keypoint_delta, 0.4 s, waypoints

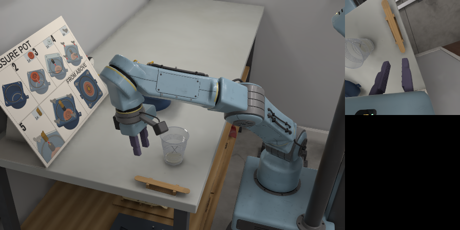R -65 618 787, 17 98 -8, -45 0 -89, 27. Camera 732, 2 55 84, 100 -3 0

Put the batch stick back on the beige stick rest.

R547452504514504525410503500
